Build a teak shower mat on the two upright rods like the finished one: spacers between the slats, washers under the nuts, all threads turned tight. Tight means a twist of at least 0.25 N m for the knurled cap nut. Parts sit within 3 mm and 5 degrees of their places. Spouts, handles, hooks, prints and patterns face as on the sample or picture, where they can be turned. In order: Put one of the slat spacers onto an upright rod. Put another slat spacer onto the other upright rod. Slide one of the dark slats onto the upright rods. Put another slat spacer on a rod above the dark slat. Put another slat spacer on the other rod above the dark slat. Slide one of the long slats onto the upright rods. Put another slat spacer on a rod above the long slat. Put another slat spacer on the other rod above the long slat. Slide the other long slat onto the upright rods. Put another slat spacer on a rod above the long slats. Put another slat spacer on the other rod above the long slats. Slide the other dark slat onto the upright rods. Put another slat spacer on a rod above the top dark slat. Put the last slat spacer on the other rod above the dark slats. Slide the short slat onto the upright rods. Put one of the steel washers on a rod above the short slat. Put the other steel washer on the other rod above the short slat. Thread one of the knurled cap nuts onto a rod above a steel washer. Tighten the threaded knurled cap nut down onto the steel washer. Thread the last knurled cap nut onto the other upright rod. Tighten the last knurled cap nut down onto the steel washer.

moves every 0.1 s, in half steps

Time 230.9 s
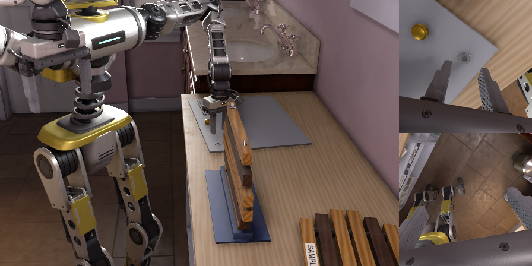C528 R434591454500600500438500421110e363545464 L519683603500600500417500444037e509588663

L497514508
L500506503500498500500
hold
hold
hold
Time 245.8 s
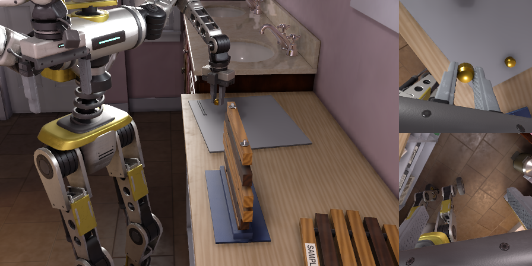C528 R434591454500600500438500421110e363545464 L519664625500600501580500440022e479576677

L537438416500498500500
L536440414
L536440414
L533440415497498500500
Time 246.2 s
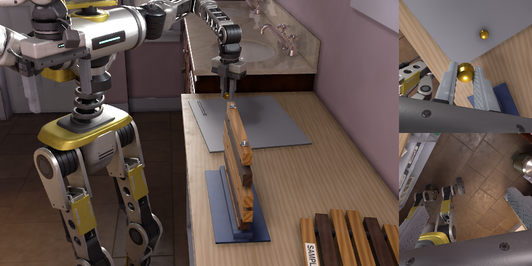C528 R434591454500600500438500421110e363545464 L527650607500600500581500441022e495582672

L531440414
L528440411500498500500
L523442408
L519444407500498500500
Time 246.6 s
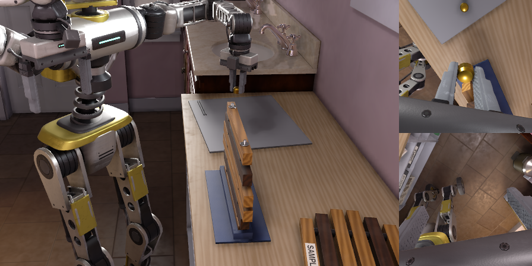C528 R434591454500600500438500421110e363545464 L532637587500600500581500442022e513587659

L513446405500496500500e576504414
L505450402e569494407
L498452402498498499500e559490402
L487458403498498499500e549492400
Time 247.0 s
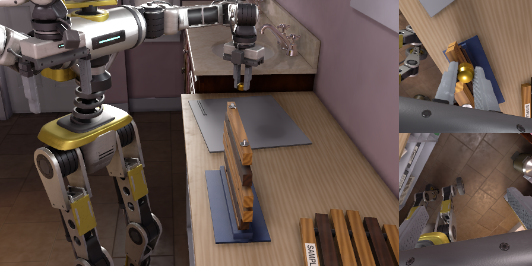C528 R434591454500600500438500421110e363545464 L533626566500600500583500444022e528587639

L478464405500496500500e538490401
L472474417e528486409
L470484433500498500500e517484433
L476490455e509482454
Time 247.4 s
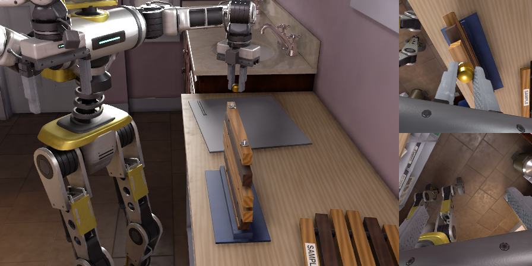C528 R434591454500600500438500421110e363545464 L527621549500600501584501445022e535584620

L483494473e504482478
L491498486
hold
hold
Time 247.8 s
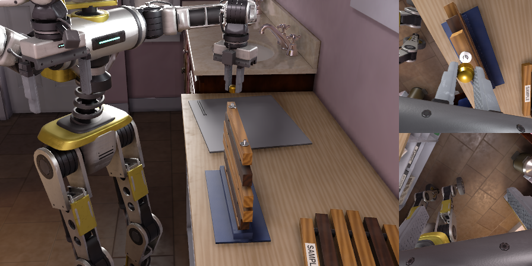C528 R434591454500600500438500421110e363545464 L525621547500600500584500445022e536582616

L500500500
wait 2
L500514500
L500528500
L500534500
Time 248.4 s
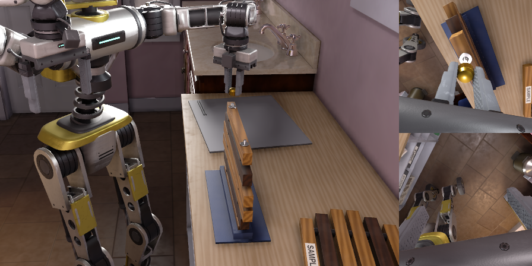C528 R434591454500600500438500421110e363545464 L525624546500600500584500445022e536583616

L500530500
L500520500
L498514499
L500512500
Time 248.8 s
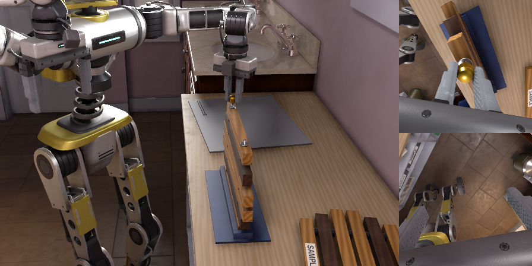C528 R434591454500600500438500421110e363545464 L525629546500600500584500445022e536585617

L500510500
L500510500
L500510500
L501506498
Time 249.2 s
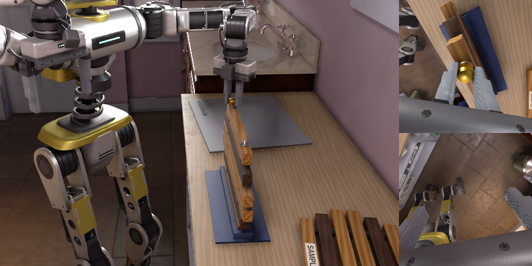C528 R434591454500600500438500421110e363545464 L525631547500600500584500445022e536586617

hold
hold
L500504497498536499500
L500504497498576499500
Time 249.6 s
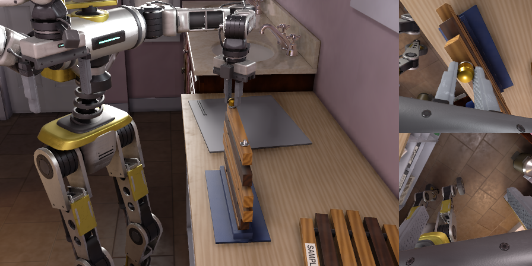C528 R434591454500600500438500421110e363545464 L525631547500600500573500431022e536586617

L501504498499598502500
L501504498499608502500
L498504499499612502500e500500503
L498504499499614502500
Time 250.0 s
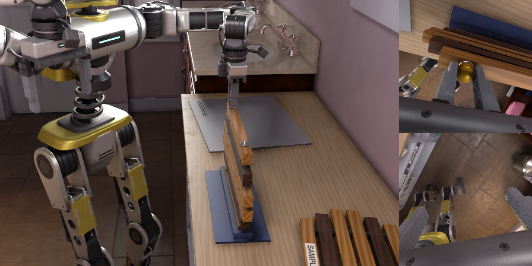C528 R434591454500600500438500421110e363545464 L525631546501600500502500400022e536587617

L498504499499614502500
L498504499499614502500
L500502500500614503500
L500502500500614503500
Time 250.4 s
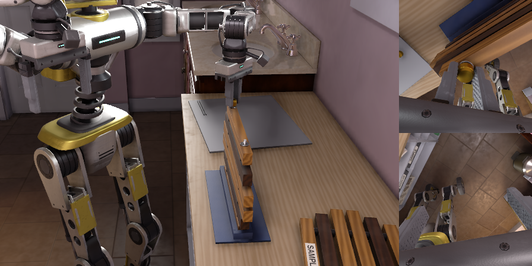C528 R434591454500600500438500421110e363545464 L525631546501600500426500432022e536587617

L500502500500612503500e501496498
L498502499502612501500
L500502500502612501500
L500502500502612501500
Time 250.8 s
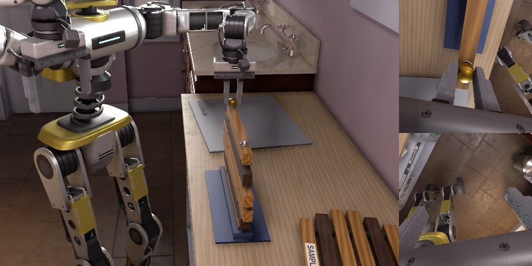C528 R434591454500600500438500421110e363545464 L525631546501600499400501509022e536587617

L500502500502612501500
L500502500502612501500
L500502500502612501500
L500502500502612501500e501496496
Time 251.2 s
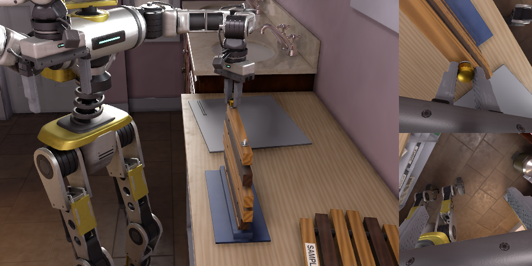C528 R434591454500600500438500421110e363545464 L525631546500600499440501580022e536588617

L500502500503612500500
L500502500503612500500
L503502500503612500500
L503502500503612500500
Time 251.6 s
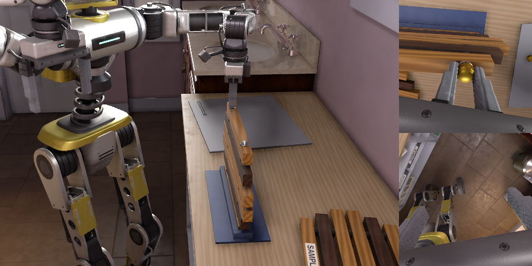C528 R434591454500600500438500421110e363545464 L525631546500600499519501598022e536588617

L501502498501612498500
L501502498501612498500
L501502498501612498500e501494496
L501502498501610498500
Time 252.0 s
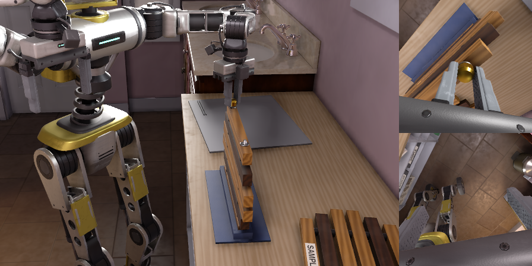C528 R434591454500600500438500421110e363545464 L525631547500600500586501552022e536589617

L501502498500604500500
L501500498500590500500
L501500498500554500500
hold
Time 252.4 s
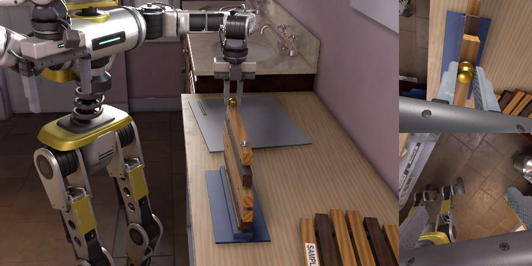C528 R434591454500600500438500421110e363545464 L525631547499600500600501502022e536589617

hold
hold
L501502498500500500512
hold
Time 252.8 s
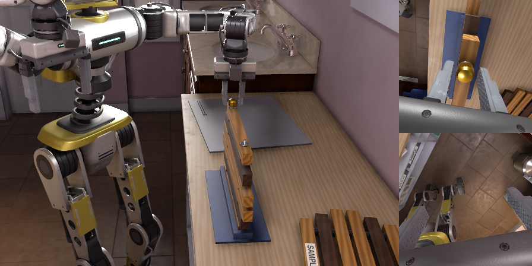C528 R434591454500600500438500421110e363545464 L525631546499600500600501502034e536589617

hold
hold
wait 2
L500498500501454498500
L500498500501410498500
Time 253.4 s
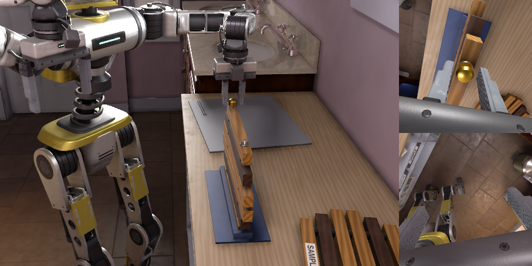C528 R434591454500600500438500421110e363545464 L525631546500600500597500524034e536589617

L498500499498392499500
L500500500500388500500e500494500
L500500500500388500500
L500500500500388500500
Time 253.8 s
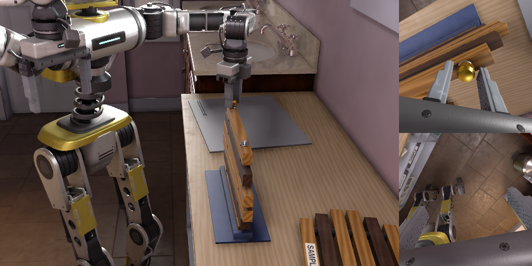C528 R434591454500600500438500421110e363545464 L525631546500600500548500588034e536588617

L500500500500388500500
L500500500500388500500
L500500500500388500500
L500500500501388498500e501490498
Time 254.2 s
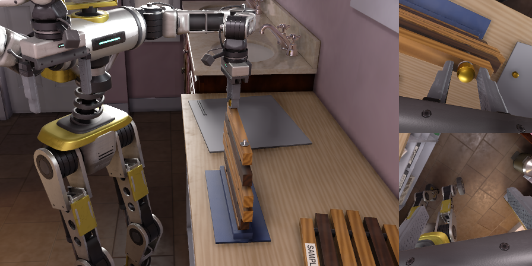C528 R434591454500600500438500421110e363545464 L525631546500600500467500594034e536589617

L500500500501388498500
L500498500500388500500
L499500502500388500500
L500500500500388500500
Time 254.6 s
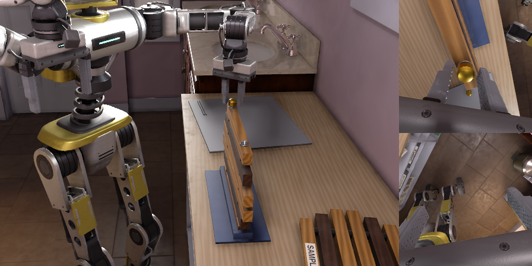C528 R434591454500600500438500421110e363545464 L525631546500600500408500538034e536587617

L500500500500388500500
L500500500500388500500
L500500500501388498500
L500500500501388498500
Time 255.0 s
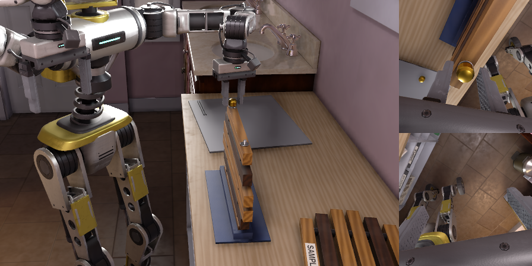C528 R434591454500600500438500421110e363545464 L525631546500600500406500467034e536588617

L500500500500388500500e500492503
L500500500500388500500
L500500500501390498500
L500500500501390498500
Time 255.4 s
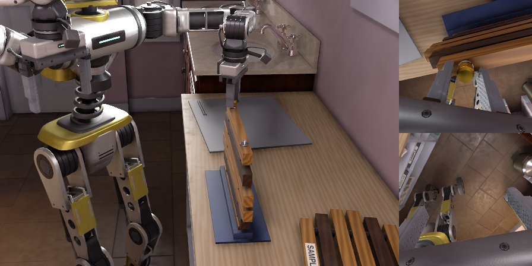C528 R434591454500600500438500421110e363545464 L525631546500600500471500404034e536587617

L500500500500388500500
L500500500500388500500
L500500500500388500500e502494501
L500500500500388500500
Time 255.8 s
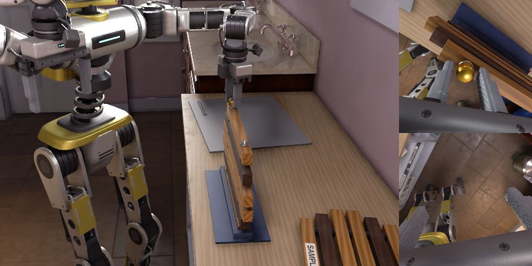C528 R434591454500600500438500421110e363545464 L525631546500600500551500414034e536586617

L500500500500388500500
L500500500501396498500
L500498500501436498500
L500500500500478500500
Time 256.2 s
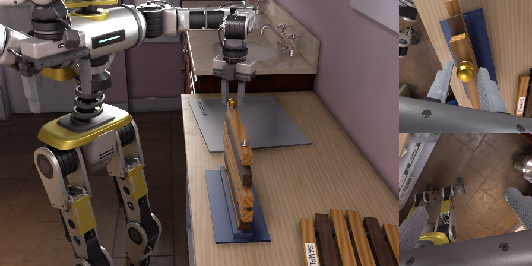C528 R434591454500600500438500421110e363544464 L525631546500600500591500458034e536586617

L500500500
hold
L500500500500500500466
hold
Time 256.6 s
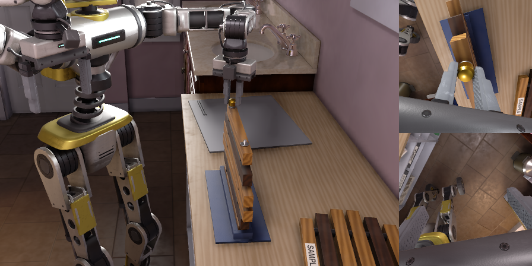C528 R434591454500600500438500421110e363544464 L525631546500600500591500458022e536586617

hold
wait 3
L500500500500546500500
L500500500500592500500
Re502500501 L500500500500610500500e500496500
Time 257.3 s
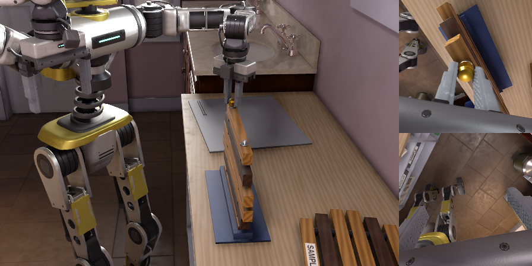C528 R434591454500600500438500421110e363544464 L525631546500600500572500431022e536587617

L500500500500612500500
L500500500500612500500
L500500500500612500500
L500500500499612502500
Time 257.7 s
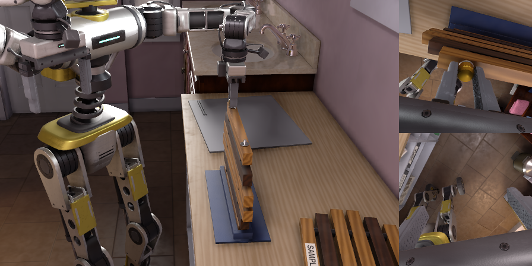C528 R434591454500600500438500421110e363544464 L525631546500600500497500400022e536587617

L500500500499612502500
L500500500500612500500
L500500500500612500500e501498498
L500500500502612501500
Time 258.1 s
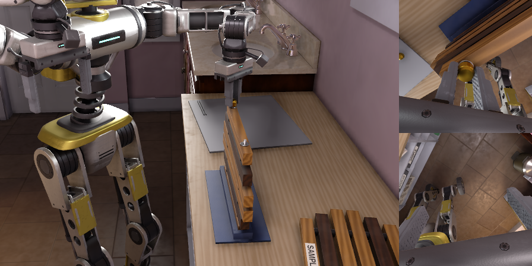C528 R434591454500600500438500421110e363545464 L525631547500600500424500435022e536587617

L500500500502612501500
L500500500502612501500
L500500500502612501500
L500500500502612501500e501494498
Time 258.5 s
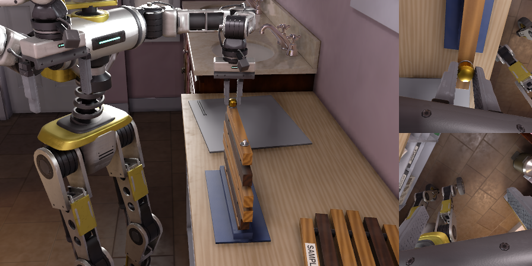C528 R434591454500600500438500421110e363545464 L525631547500600500401500513022e536588617

L500500500502612501500
L500500500502612501500
L498500499502612501500
L498500499502612501500
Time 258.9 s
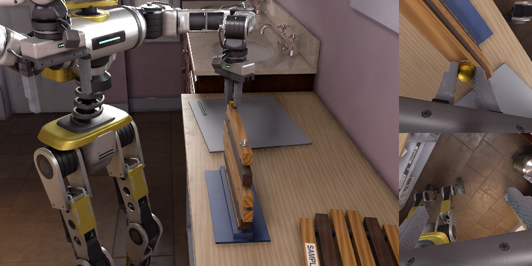C528 R434591454500600500438500421110e363545464 L525631546500600499443501582022e536588617

L500500500502612501500
L500500500502612501500
L500500500502612501500
L500500500502612501500e501496496
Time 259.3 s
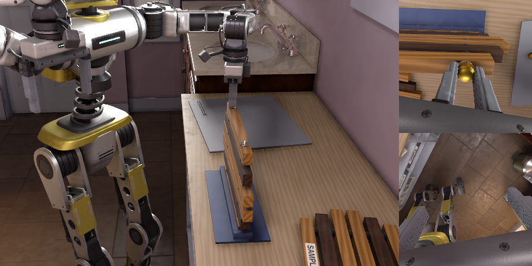C528 R434591454500600500438500421110e363545464 L525631546500600499523501597022e536589617

L500500500500612500500
L500500500500612500500
L500500500500612500500
L500500500500612500500
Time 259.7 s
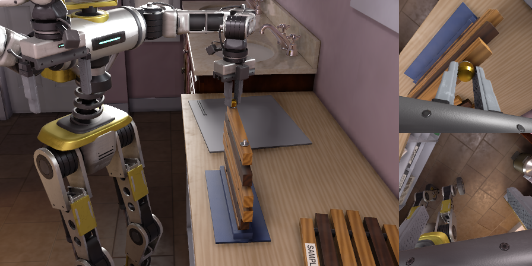C528 R434591454500600500438500421110e363545464 L525631546500600500587500549022e536589617

L500500500500604500500
L500500500500566500500
L500500500500524500500e500494500
hold
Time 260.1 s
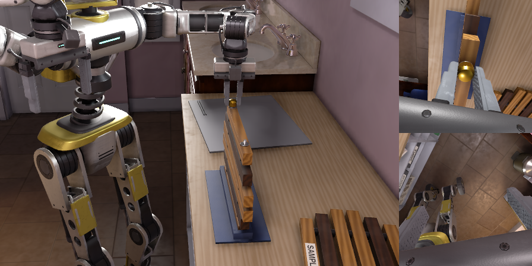C528 R434591454500600500438500421110e363545464 L525631546500600500600500500022e536589617

hold
L500500500500500500512
hold
hold
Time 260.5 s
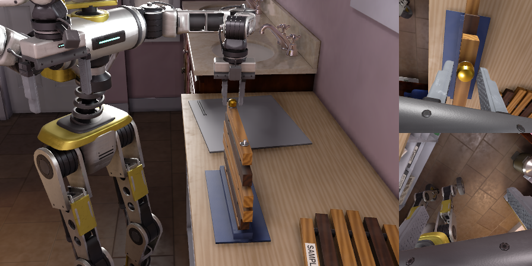C528 R434591454500600500438500421110e363545464 L525631546500600500600500500034e536589617

hold
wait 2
L500500500500454500500
L500500500501408498500
L500500500501390498500
